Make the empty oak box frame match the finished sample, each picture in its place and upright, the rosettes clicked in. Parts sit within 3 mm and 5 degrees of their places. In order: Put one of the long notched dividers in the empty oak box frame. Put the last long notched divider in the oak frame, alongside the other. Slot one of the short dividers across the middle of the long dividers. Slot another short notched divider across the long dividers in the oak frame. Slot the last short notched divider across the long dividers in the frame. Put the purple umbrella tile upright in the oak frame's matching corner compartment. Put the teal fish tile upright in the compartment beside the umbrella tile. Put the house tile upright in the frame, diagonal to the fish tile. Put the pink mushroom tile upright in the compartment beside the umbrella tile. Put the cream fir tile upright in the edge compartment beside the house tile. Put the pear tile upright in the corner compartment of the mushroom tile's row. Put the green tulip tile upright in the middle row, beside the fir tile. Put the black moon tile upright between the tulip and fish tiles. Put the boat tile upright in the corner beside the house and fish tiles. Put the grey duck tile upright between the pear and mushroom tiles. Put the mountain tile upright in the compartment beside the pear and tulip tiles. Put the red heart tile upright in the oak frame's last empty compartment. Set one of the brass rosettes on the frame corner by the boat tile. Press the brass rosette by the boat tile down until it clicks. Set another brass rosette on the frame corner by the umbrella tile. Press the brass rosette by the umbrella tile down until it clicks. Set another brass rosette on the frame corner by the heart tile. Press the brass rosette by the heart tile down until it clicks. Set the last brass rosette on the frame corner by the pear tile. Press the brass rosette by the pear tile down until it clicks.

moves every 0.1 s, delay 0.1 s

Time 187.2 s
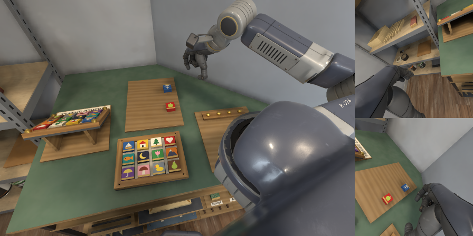C548 R512582378499600501443498582032t516514610i516580612m506543575r490540566l478539560e589551312 L374594235500600500567500426096t515512623i521394624m504394625r487393622l472396602e400594158 E457549

R540505523502466501500t500508498i500493499e487551513
R544523514501465501500t499501499i500497499m500500499r500500499l501500499e489541506
R547539504501466500500t500499500i500497500r499500500l501500500e494529499
R545549496502470500500t501500500i500496500e497525494
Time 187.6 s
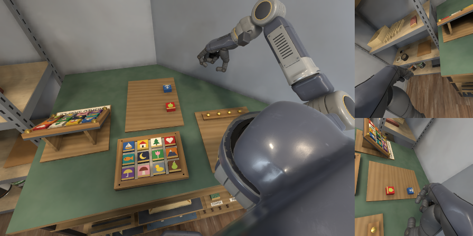C548 R530589386495600501410495543020t516523606i517572607m506543574r490540565l479539559e586572315 L374594235500600500567500426096t515512623i521394624m504394625r487393622l472396602e400594157 E457549

R541553491501474501500r500500501e498521492
R538555489500476501500t500501500i500499500e498514495
R536555490501477500500t500504499i501497499m500500499r500501499l500500499e498508498
R529555492501482500500t499500500i500499500m500500501r500501500l500500499e495510501
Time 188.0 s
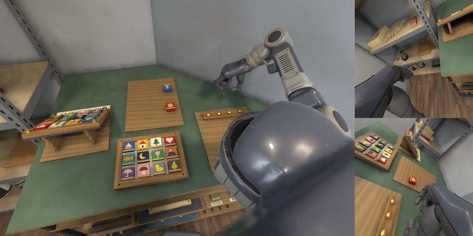C548 R548613383492600500400492505018t517523606i517569608m506543574r490540566l479539560e585581312 L374594235500600500567500426096t515512623i521394624m504394625r487393622l472396602e400594158 E457549

R520553494500488499500t500502499i501497499m500500499r500500499e493512501
R510542496500493499500t500500501i499501500m500500501r500500501l500500501
R504527498t500501500
R500513499
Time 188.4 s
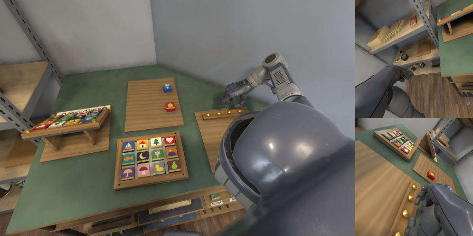C548 R556633381492600499401492489015t517525606i517567607m506543574r490540566l479539559e582586313 L374594235500600500567500426096t515512623i521394624m504394625r487393622l472396602e400594157 E457549

hold
hold
hold
hold
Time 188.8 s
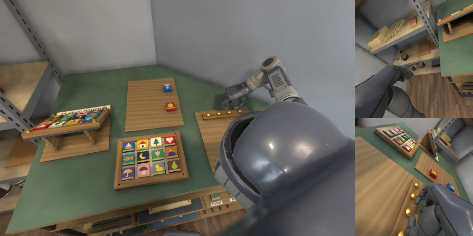C548 R555636381493600499401493489015t517526606i517568607m506543574r490540566l478539560e581587313 L374594235500600500567500426096t515512623i521394624m504394625r487393622l472396602e400594158 E457549

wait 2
R501506498
R501513498501500500500
R500513498
R500510498
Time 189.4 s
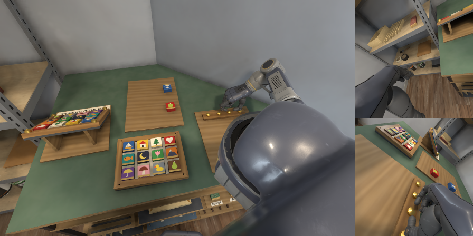C548 R556638381493600499401493489015t517526606i517568607m506543574r490540566l478539560e581588313 L374594235500600500567500426096t515512623i521394624m504394625r487393622l472396602e400594158 E457549

R500510499
hold
Rt501500500
hold
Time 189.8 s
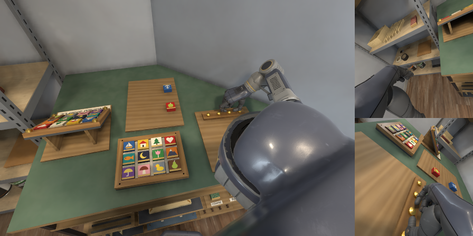C548 R556639381495600501401495489015t516525606i517568607m506543574r490540566l478539560e581589313 L374594235500600500567500426096t515512623i521394624m504394625r487393622l472396602e401594159 E457549

R501508499t501500500
R501502499
R500495499
R500488499t502499501
